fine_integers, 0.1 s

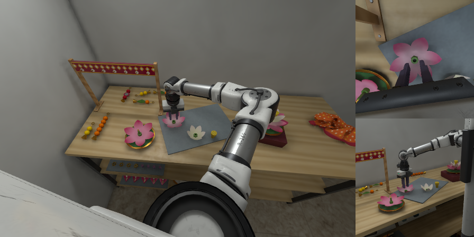R 728 202 58, 0 0 -100, 43 -90 0, 26. Base. Camera 243 23 661, 61 19 -77, 30 -95 0
72846,20181,5755,30646,6905,-54,2605,0,0,0

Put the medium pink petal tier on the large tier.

72845,20180,3955,30647,6912,-37,2604,0,-3,0
